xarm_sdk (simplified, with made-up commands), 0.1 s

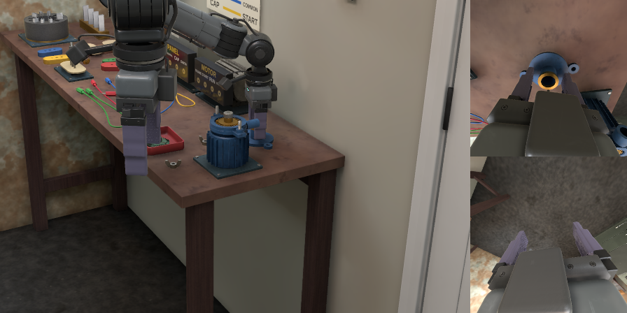R 363 -552 1175, 0 0 -100, 0 -100 0, 94. L 483 305 851, 1 0 -100, 25 -97 0, 58. Base. Camera 557 -1520 1622, -6 90 -42, 100 8 1
right.set_servo_cartesian([362.9, -552.1, 1174.8, 180.0, 0.0, 0.0])
right.set_gripper_position(850)
left.set_servo_cartesian([483.1, 304.6, 851.0, 179.8, -0.3, 14.4])
left.set_gripper_position(527)
base.move(0.0, 0.0, 0.0)

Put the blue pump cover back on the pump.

left.set_servo_cartesian([483.2, 304.6, 851.0, 180.1, 0.4, 14.4])
left.set_gripper_position(165)
base.move(0.1, -0.1, 0.0)
